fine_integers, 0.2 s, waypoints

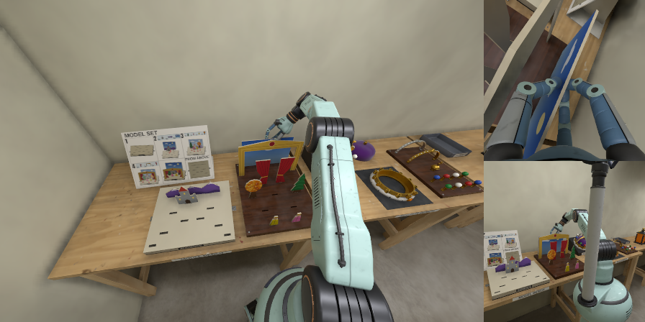R 620 -222 177, 18 59 -79, 97 -26 3, 4, tips 0 -13 146, 6 5 146, -9 5 145. Base. Camera 43 178 700, 65 -28 -70, -39 -92 0
61966,-22236,17680,-20969,-16291,-7513,428,0,-1307,14634,557,453,14620,-878,512,14541,0,0,0

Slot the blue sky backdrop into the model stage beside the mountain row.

61974,-22251,17680,-20970,-16295,-7515,1701,0,955,13216,-1986,-1172,12376,1744,-941,12477,-7,9,-1
